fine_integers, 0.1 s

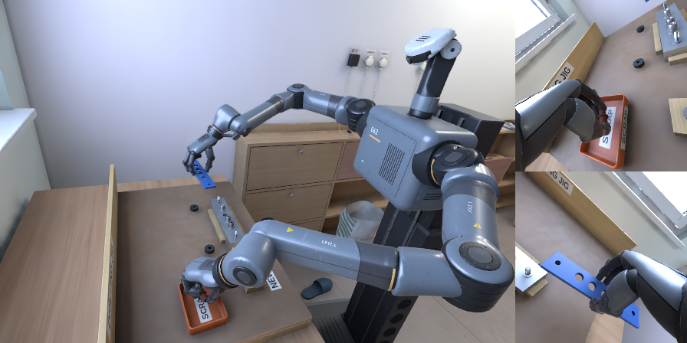R 659 -267 136, 1 1 -100, 96 29 1, 36, tips 17 20 123, 26 72 125, 6 73 124, -14 43 56. L 670 229 79, 5 -5 -100, -74 67 -7, 20, tips 17 -28 123, 25 -67 125, 6 -62 123, -14 -43 57. Base. Camera 711 678 637, -25 -85 -46, -97 22 12
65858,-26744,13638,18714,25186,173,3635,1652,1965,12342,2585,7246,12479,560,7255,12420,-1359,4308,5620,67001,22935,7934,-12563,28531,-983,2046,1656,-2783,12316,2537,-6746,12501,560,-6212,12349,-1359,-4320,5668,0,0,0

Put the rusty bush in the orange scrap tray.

65851,-26742,13698,18713,25185,174,2176,1751,3498,12059,2492,6527,12303,560,6550,12227,-1350,4318,5623,66801,22865,6910,-12559,28523,-991,563,1955,-4279,11917,2438,-5461,12119,560,-6056,12269,-1345,-4281,5666,2,0,-1
